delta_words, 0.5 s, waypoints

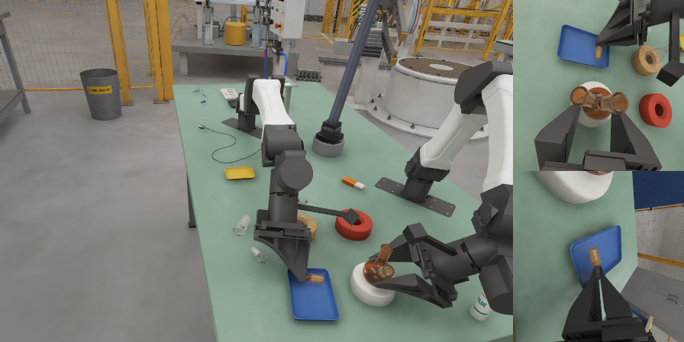R 114 478 415, -4 70 -71, 6 -71 -70, 5. L 246 449 407, -63 74 23, 10 -22 97, 49. Camera 500, 3 53 85, 100 -6 0

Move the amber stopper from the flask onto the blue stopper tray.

R down 2 near 5 tipnear 1 tipright 1 open 15 L right 0 tipaway 1 open 17
